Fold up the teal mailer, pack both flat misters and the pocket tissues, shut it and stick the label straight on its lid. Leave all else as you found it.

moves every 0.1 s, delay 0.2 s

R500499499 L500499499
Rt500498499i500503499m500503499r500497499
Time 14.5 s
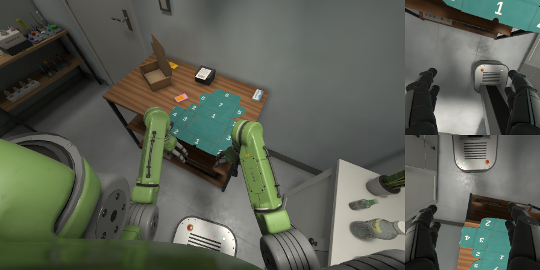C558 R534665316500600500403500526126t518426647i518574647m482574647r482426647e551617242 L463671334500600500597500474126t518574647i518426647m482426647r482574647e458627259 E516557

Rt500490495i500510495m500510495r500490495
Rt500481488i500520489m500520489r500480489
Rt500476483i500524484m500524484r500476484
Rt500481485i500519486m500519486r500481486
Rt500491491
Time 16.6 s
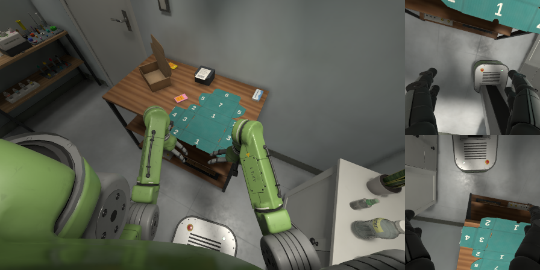C557 R534664317500600500404499526126t518399627i518601629m482601629r482399629e549616244 L462670335500600500597501474126t518574647i518426647m482426647r482574647e456628261 E516557

B529552477
B532556474
B533558473
B534559472
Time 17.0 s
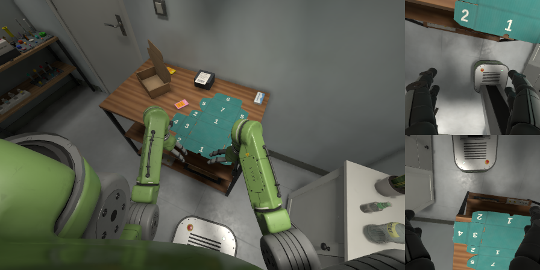C557 R534664316500600500403500526126t518399627i518601629m482601629r482399629e550616243 L463670334500600500597500474126t518574647i518426647m482426647r482574647e457628260 E516557

B533559473
B531556474
B528551477
B525544480
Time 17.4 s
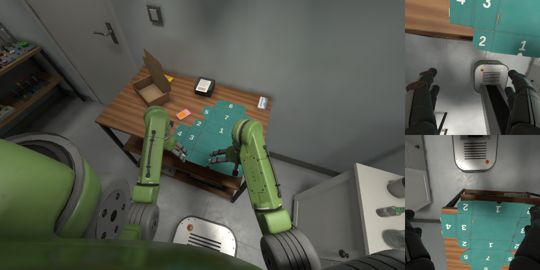C558 R535664316500600500404500526126t518399627i518601629m482601629r482399629e551616242 L463670334500600500597500474126t518574647i518426647m482426647r482574647e458628260 E516557

B521537483
B515527487
B509517492
hold
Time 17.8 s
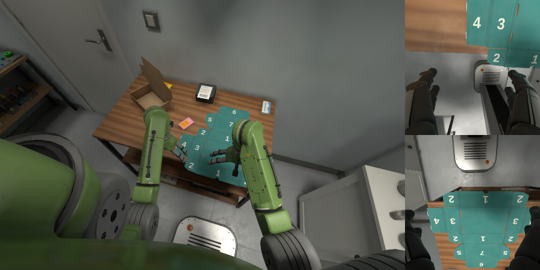C558 R535664315500600500404500526126t518399627i518601629m482601629r482399629e552616241 L464671333500600500597500474126t518574647i518426647m482426647r482574647e459627258 E516557

hold
hold
hold
hold
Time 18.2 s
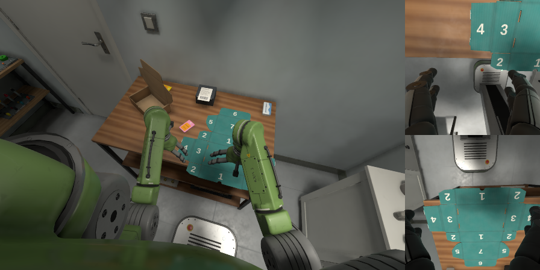C558 R535664315500600500404500526126t518399627i518601629m482601629r482399629e552616241 L464671333500600500597500474126t518574647i518426647m482426647r482574647e459627258 E516557

hold
hold
hold
hold
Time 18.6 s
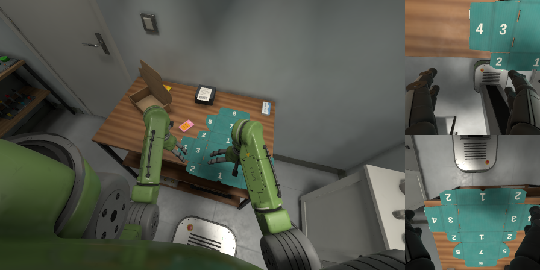C558 R534664316500600500404500526126t518399627i518601629m482601629r482399629e550616242 L463670334500600500597500474126t518574647i518426647m482426647r482574647e458628260 E516557

hold
hold
E490499
E469497
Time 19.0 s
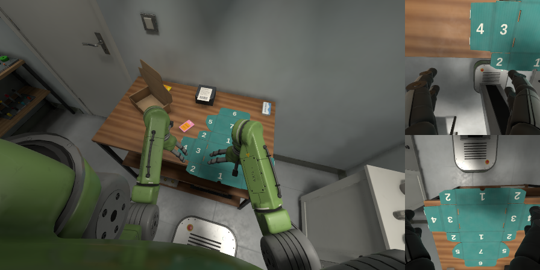C558 R534664316500600500404500526126t518399627i518601629m482601629r482399629e551616242 L463670334500600500597500474126t518574647i518426647m482426647r482574647e458628260 E516557

E446495
E437495
E450496
hold
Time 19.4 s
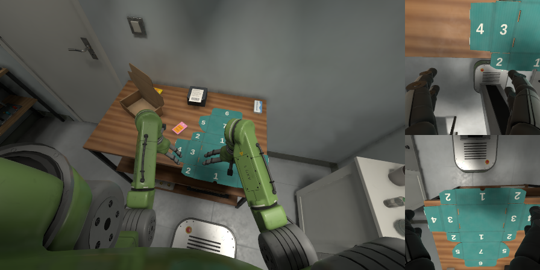C557 R526664319500600500401500517126t518399627i518601629m482601629r482399629e550616247 L454671330500600500599500483126t518574647i518426647m482426647r482574647e456628255 E510557

hold
hold
hold
hold
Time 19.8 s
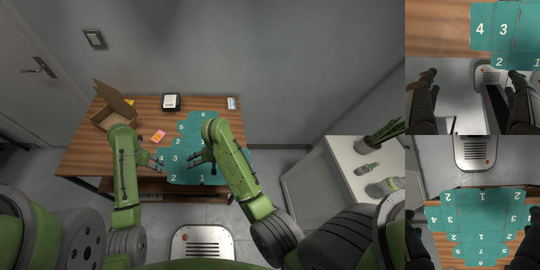C556 R511664321500600500400500500126t518399627i518601629m482601629r482399629e546616254 L438671320500600500600500500126t518574647i518426647m482426647r482574647e452628247 E500556

hold
R526495537516493489500t500502501i500498501m500498501r500502501e498509505 L504502515499522500500e500499500
R551488574531486477500t500508506i500492505m500492505r500508505 L508505531498544500500
R559475589537483471500t500512510i500487508m500487508r500513508 L509506540497554499500
R554462587537482469500t500512510i500487508m500487508r500513508 L509506542498554498500
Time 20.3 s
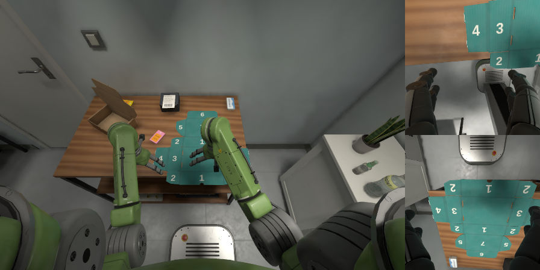C556 R518663332509599514401510494126t518400628i518599631m482599631r482401631e546617256 L438671324500600500598500480126t518574647i518426647m482426647r482574647e452627249 E500556

R546448580536480467500t500511509i500489508m500489508r500511508 L509506540498555498500
R537437571535480465500t500511508i500489508m500489508r500511508 L510503539499555498500
R524429560533479463500t500511507i500488507m500488507r500512507 L510500538499554497500
R513426551531479462500t500503501i500494503m500494503r500506503 L509499536499551497500
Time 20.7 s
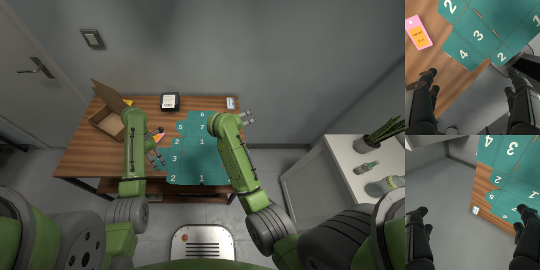C556 R539645368536568564419556485126t518415640i518585640m482585640r482415640e546622258 L442674340500600495555496417126t518574647i518426647m482426647r482574647e450627266 E500556

R499426541529478461500t500512504i500479507m500479507r500521507e502504503 L506499523499533498500
R488428533527478460500t500501501i500497502m500497502r500503502 L503499508500513499500
R475435523524477459500
R465443515522477458500t500498500i500504499m500504499r500496499
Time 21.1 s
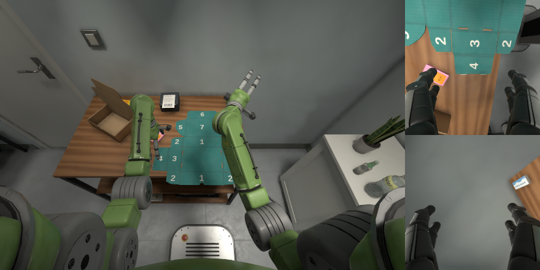C556 R543614389534515593463593498126t518427646i518569648m482569648r482431648e546626260 L445675353500600492500492400126t518574647i518426647m482426647r482574647e450626281 E500556

R456455507520477457500t500509502i500484504m500484504r500516504
R450468501518477456500t500502500i500501499m500501499r500499499
R447485496515476456500t500499500i500505498m500505498r500495498 Le500508502
R446500491513476455500e504479503
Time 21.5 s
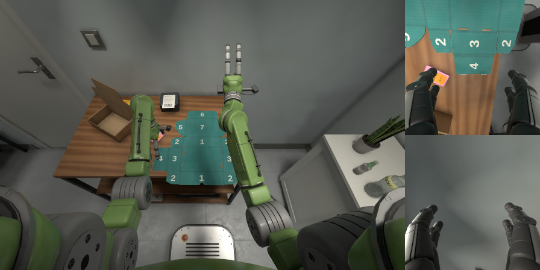C556 R527592396499476597518595524119t518430647i518565650m482565650r482435649e546626263 L445674353500600493500493400126t518574647i518426647m482426647r482574647e450626281 E500556

R449516486511476455500
R453532482508476454500
R462548479505476454500
R471558476503476454500 L500499499
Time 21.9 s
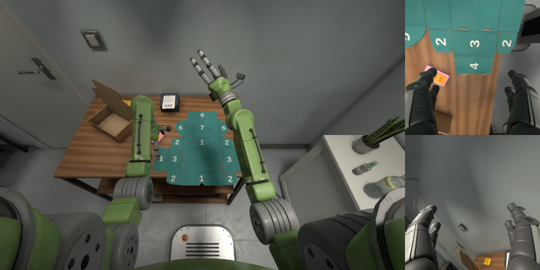C556 R504595392452475584558563551126t518426647i518573647m482573647r482427647e548620263 L445676352500600493500493400126t518574647i518426647m482426647r482574647e450629281 E500556

R485569474500476453500
R499576472498477453500
R516580469495477453500
R530580466493477453500
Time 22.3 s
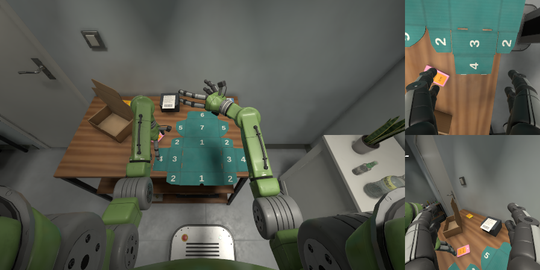C556 R493621382424515563565519574126t518426647i518573647m482573647r482426647e549617265 L445676353500600493500493400126t518574647i518426647m482426647r482574647e450629281 E500556

R547576463490477454500e504498510
R561572461487478454500e504498511
R576562459485479454500e504493511 Le500501501
R587550457483479455500e504492510
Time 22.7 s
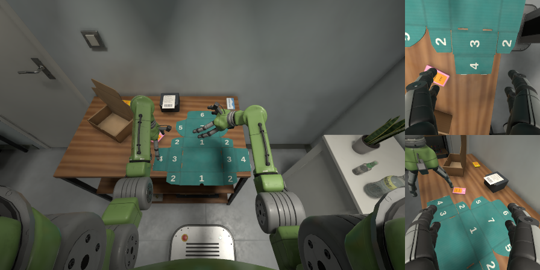C556 R508654367435567535540491591126t518426647i518573647m482573647r482426647e551615268 L445675353500600493500493400126t518574647i518426647m482426647r482574647e450628281 E500556

R597535456480479455500e504492511 Le500501501
R596521460480481458500
R563509486486488472500
R526503513
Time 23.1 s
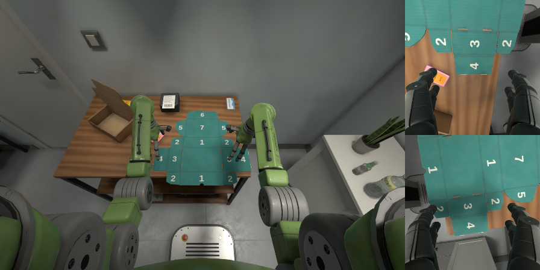C556 R545674350483598502507499600126t518426647i518574647m482573647r482426646e552613270 L445675353500600493500493400126t518574647i518426647m482426647r482574647e450629281 E500556

R504499518
R500499508
hold
hold
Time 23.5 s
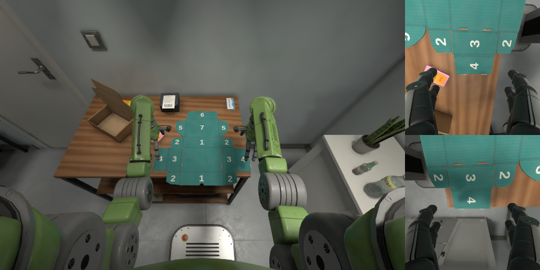C556 R557675352499600493500507600126t518426647i518574647m482574647r482426646e553611279 L445676352500600493500493400126t518574647i518426647m482426647r482574647e450629281 E500556

hold
hold
R500500499 L500499499
R500500498
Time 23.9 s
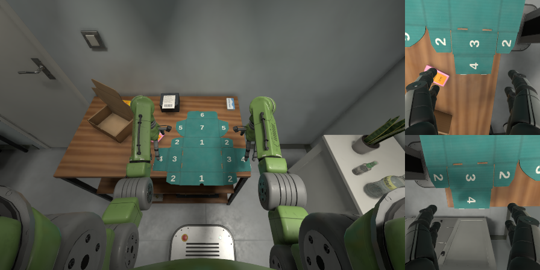C556 R557675352500600493500507600126t518426647i518574647m482574647r482426646e553611279 L445675353500600493500493400126t518574647i518426647m482426647r482574647e450629282 E500556

hold
L500499498
hold
hold
